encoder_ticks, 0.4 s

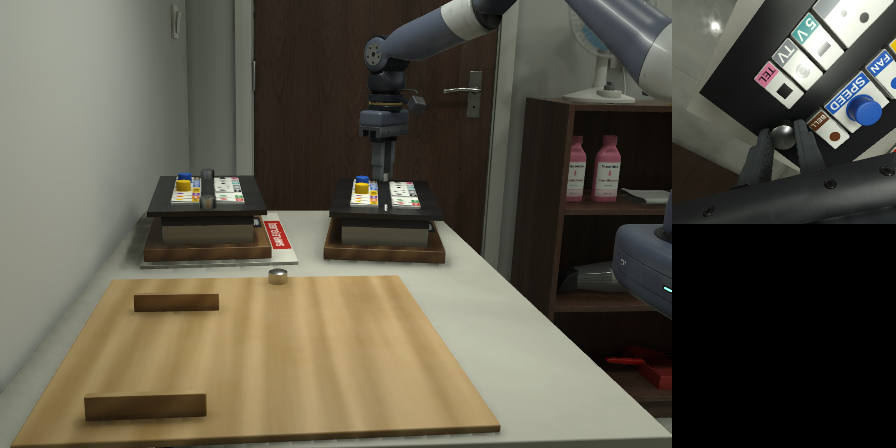R joints 53 62 48 0 71 167, 431 -488 95, 0 1 -100, 64 77 0, 25. Torso joints 504. Base. Camera 664 823 308, -11 -97 -23, -99 10 2
2649,2748,2593,2051,2853,3948,25,504,0,0,2048

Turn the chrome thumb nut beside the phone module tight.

2648,2750,2589,2051,2856,3949,40,504,0,0,2048
